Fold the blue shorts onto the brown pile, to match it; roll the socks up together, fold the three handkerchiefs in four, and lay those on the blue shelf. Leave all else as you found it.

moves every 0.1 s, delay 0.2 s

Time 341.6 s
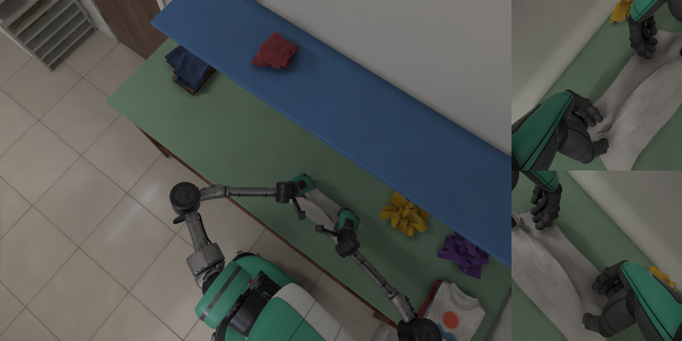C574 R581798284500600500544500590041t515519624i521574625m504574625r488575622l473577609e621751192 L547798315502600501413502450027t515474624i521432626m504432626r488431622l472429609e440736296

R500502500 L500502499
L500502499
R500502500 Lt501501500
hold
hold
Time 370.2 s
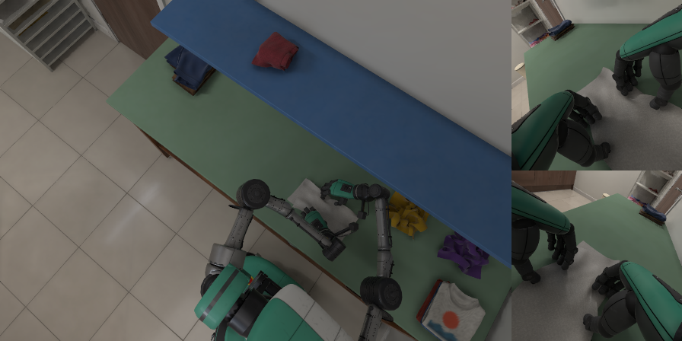C574 R574798306483597483414494551041t514518624i521574625m504575625r487574621l472576609e594747223 L558798288516597516557504418037t515480624i521429625m504427625r488428622l472427609e495731299

L500504501501500502500i500505500m500505500r500506500l501505500
R501505500500500501500 Lt500494500i500505500m500505500r500506500l501505500
R501505500500500501500 L500504501502500502500t500499500i500505500m500505500r500506500l500505500
R501504500500500502500m500500499 Li500505500m500505500r500506500l500505500
R501504500500500502500t501500500 L500504502502500502500i500505500m500505500r500506500l500505500
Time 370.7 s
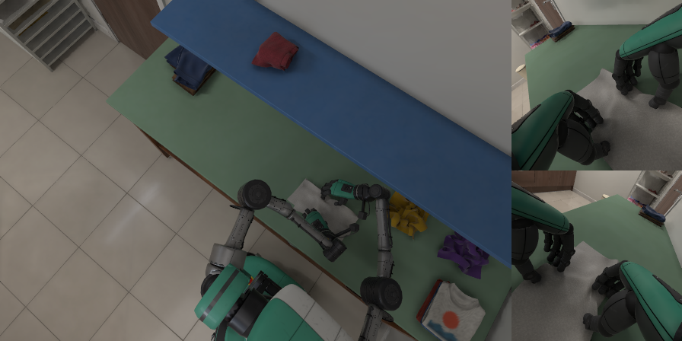C574 R574798306482597483414493551041t514519624i521574625m504575626r487574621l472576609e594748223 L559798288515597517557506418028t515478625i521436625m504435625r488438622l473435609e496731298

R501505500501500502500 L500504502502499502500i500505500m500505500r500506500l500505500
R500505499501500502500 L500504501503499502500i500505500m500505500r500506500l500505500
R500504499501500503500 Li500505500m500505500r500506499l500505500
R500504500501500503500 L500504501502500502500i500506500m500505500r500506499l500505500
L500504501502500502500i500506500m500505500l500505500
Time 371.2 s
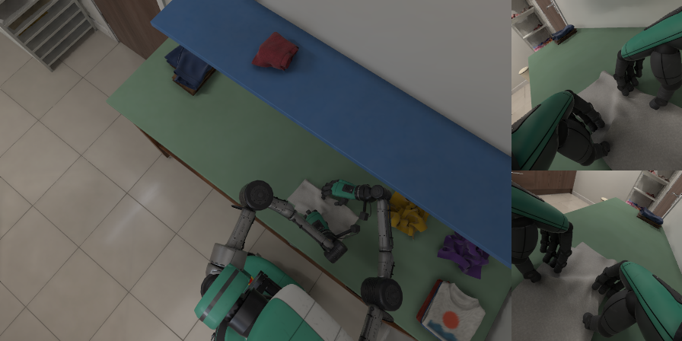C574 R575798306480597485415490551040t515520624i521574625m504575625r487574621l472576609e595748222 L559798288513597520557509419021t515479625i521444626m504442625r487447622l472443609e498731298

R500505500501500502500t501500501 Li500507499m500505500l500505500
Lm500506500
R500504500 Lt500494499i500502499m500501499
Lt502477495i499509496m500504497
L499504502t504463487i498516492m500507495
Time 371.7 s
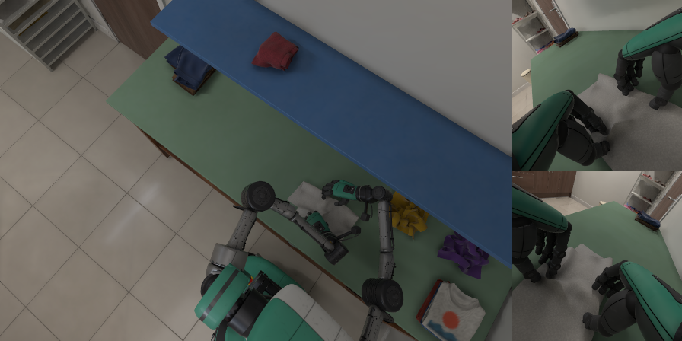C574 R575798306477596486415487551040t515520624i521574625m504575625r487574621l472576609e596749222 L559797287512597522557512419012t515478625i521452625m504450626r487453621l472450609e499731297

Rt500499500 Lt505460481i497520489m501510494
Lt505463482m501509495
Lt505463482m502509496
Lt505462481m502509496
Li497522488m501511495
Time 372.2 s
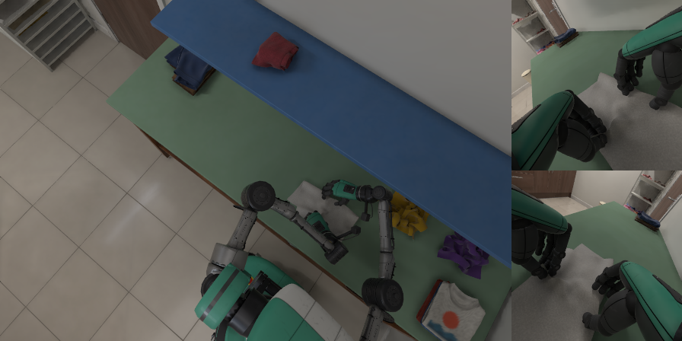C574 R575798306477596486415487551040t516520625i521574625m504575625r487574621l472576609e596749222 L559798288512597523557512419000t515467623i521453624m503454623r488453621l472451609e499731297

Lt505462481
Rt499499500
Lt505461480
R500500501500500500500 L500503500
Lt505461480
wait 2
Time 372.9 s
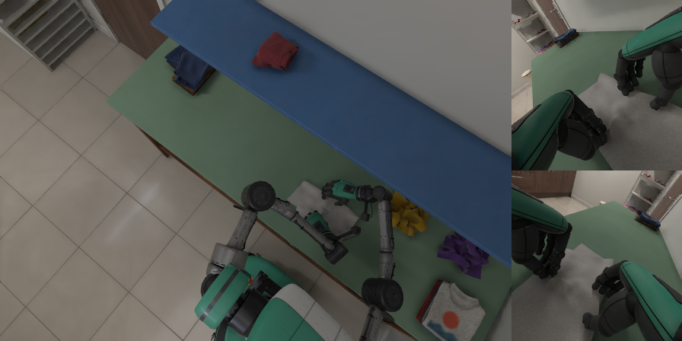C574 R575797306478597486415488551041t515519624i521574625m504575625r487574621l472576609e596749222 L559798288511597523557512419000t515466624i521453625m504454624r488453621l472451609e499731297

Rt499500500
R500501500
R499503499500501498500
R499504498499501496500
R499504498499501496500t500501500
R498503500500501496500
R498503500500501495500 Lt505461479
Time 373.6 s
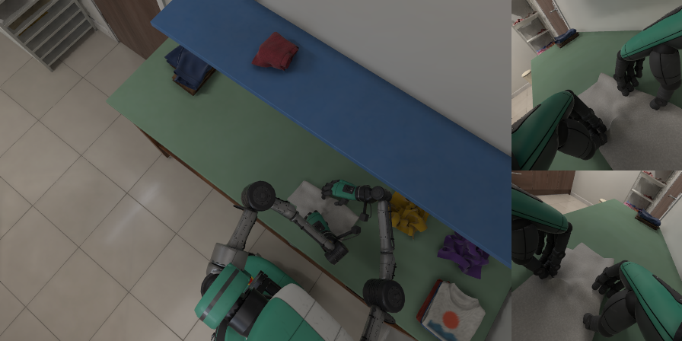C574 R575798306481597486415491552040t514520624i521574625m504575625r487574621l472576609e597749221 L559798288511597523557512419000t516466624i521453625m504454624r488453621l472451609e499731297

R498502500500501496500
R499502500500501498500t502500500
hold
hold
Rm500500501
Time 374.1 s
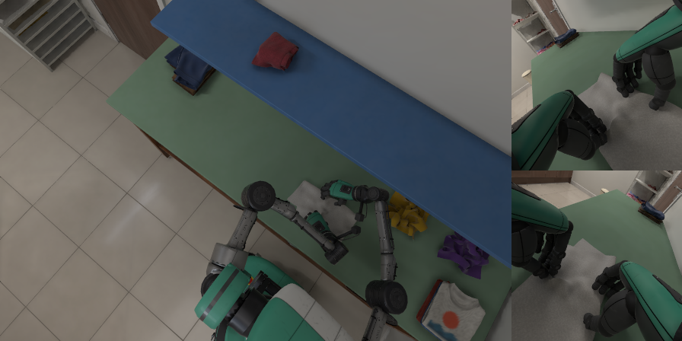C574 R574798306487598486415496553040t515519624i521574625m504574625r487574621l472576609e599749220 L559798288511597523557512419000t516466624i521453625m504454624r488453621l472451609e499731297

hold
R500502500t501499500
R500503499t500499500
hold
Rt499500500
hold
Rm499501501
hold
Rt500502500i500498500m500499501r500499500l500498500
Rt500505500i500495500m500495500r500495500l500494500
hold
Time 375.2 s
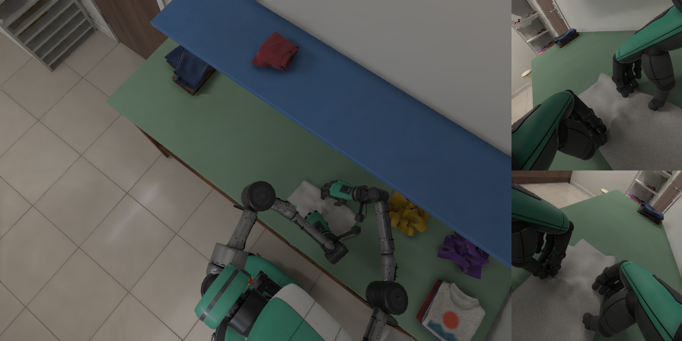C574 R574798306486598487415495553040t515519624i521574625m504574625r487574621l472576609e599749219 L559798288511597523557512419000t516466624i521453625m504454624r488453621l472451609e499731297

Rt500504500i500495500m500495500r500495500l500494500
Rt500504500i500495500m500495500r500495500l500495500
Rt500504500i500495500r500495500l500495500
Rt500504500i500495500m500501500r500495500l500495500
Rt500504500i500495500m500501500r500495500l500495500
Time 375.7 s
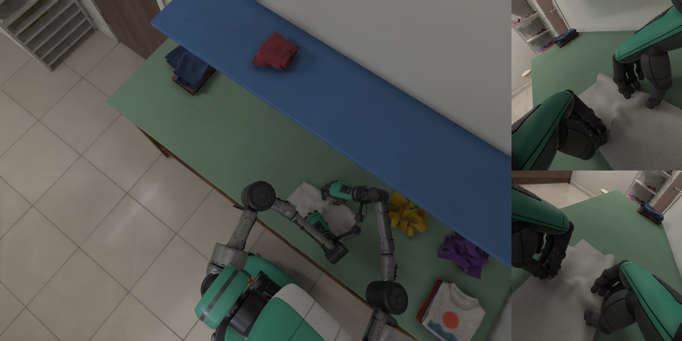C574 R574798306486598487415495553028t515525624i521566625m504570625r487567621l472568609e599749219 L559798288511597523557512419000t516466624i521453625m504454624r488453621l472451609e499731297

Rt500504500i500495500r500495500l500495500
R501503500t500505500i500494500r500495500l501495500
Ri500494500m500501501r500495500l501495500
Rt499505500i500494500r500495500l500495500
Rt499506500i500494500r500495500l500495500
